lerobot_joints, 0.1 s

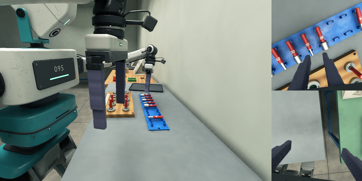R joints 120 37 -91 98 116 -103 64, 420 -160 226, 0 0 -100, 0 -100 0, 128. L joints 88 69 -71 87 -79 106 21, 447 401 113, -5 -20 -98, -1 -98 20, 31. Torso joints 333. Base. Camera 534 -454 367, -18 94 -29, 98 19 2
{"right_j1.pos": 119.8, "right_j2.pos": 37.0, "right_j3.pos": -90.8, "right_j4.pos": 97.8, "right_j5.pos": 116.3, "right_j6.pos": -103.3, "right_j7.pos": 63.7, "right_grip.pos": 100, "left_j1.pos": 88.2, "left_j2.pos": 68.5, "left_j3.pos": -71.4, "left_j4.pos": 87.1, "left_j5.pos": -79.4, "left_j6.pos": 105.8, "left_j7.pos": 20.9, "left_grip.pos": 24, "t1.pos": 333.5, "forward.pos": 0.0, "left.pos": 0.0, "turn_left.pos": 0.0}

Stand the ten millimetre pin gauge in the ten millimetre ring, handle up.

{"right_j1.pos": 119.8, "right_j2.pos": 37.0, "right_j3.pos": -90.8, "right_j4.pos": 97.8, "right_j5.pos": 116.3, "right_j6.pos": -103.3, "right_j7.pos": 63.7, "right_grip.pos": 100, "left_j1.pos": 88.7, "left_j2.pos": 61.6, "left_j3.pos": -74.0, "left_j4.pos": 78.8, "left_j5.pos": -83.6, "left_j6.pos": 109.8, "left_j7.pos": 25.4, "left_grip.pos": 24, "t1.pos": 333.4, "forward.pos": 0.0, "left.pos": 0.0, "turn_left.pos": 0.0}
